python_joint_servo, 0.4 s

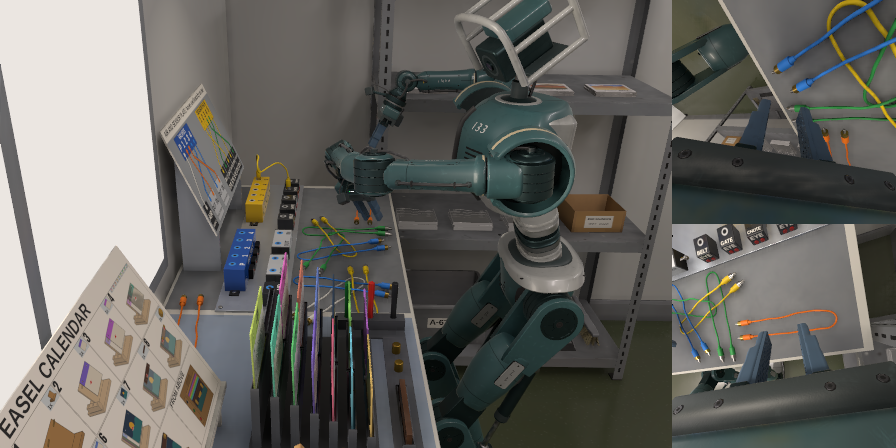R joints 78 117 -78 119 -77 62 1, 324 -489 201, 44 15 -88, 3 -99 -15, 32. L joints 86 -9 -100 70 118 -74 -51, 335 -166 98, -43 -20 -88, 77 -58 -25, 32. Torso joints 387. Base. Camera 427 1469 807, 0 -91 -41, -100 -1 2
right.servo_j([1.362, 2.040, -1.360, 2.083, -1.338, 1.079, 0.023])
right.gripper.move(0.032)
left.servo_j([1.495, -0.151, -1.748, 1.230, 2.057, -1.290, -0.890])
left.gripper.move(0.032)
torso.move(0.387)
base.move(0.000, 0.000, 0.000)

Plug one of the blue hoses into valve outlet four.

right.servo_j([1.272, 2.261, -1.174, 2.255, -1.266, 1.371, 0.220])
left.servo_j([1.364, -0.186, -1.687, 1.090, 2.036, -1.336, -1.454])
torso.move(0.382)
